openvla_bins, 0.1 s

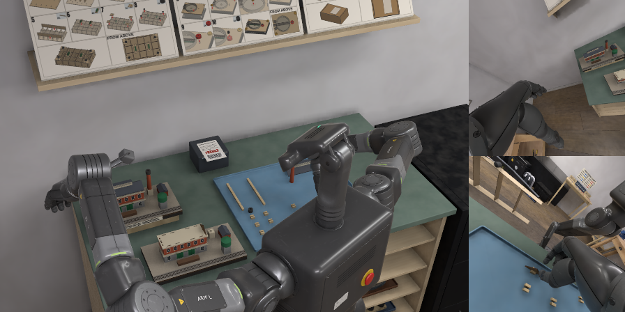R 320 186 2075, 1 83 56, 37 52 -77, 5, tips 15 32 125, 16 62 125, 7 44 74, -10 40 66, -21 39 59. L -345 134 1397, -1 80 60, 71 43 -56, 96, tips 15 12 123, 21 -106 124, 4 -106 125, -13 -107 122, -28 -104 102. Base. Camera 1454, 1 -80 -60

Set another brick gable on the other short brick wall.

127 128 128 128 128 128 13 128 128 128 128 128 128 128 128 128 128 128 128 128 128 128 128 128 128 128 128 128 255 128 128 128 128 128 128 128 128 128 128 128 128 128 128 128 128 128 128
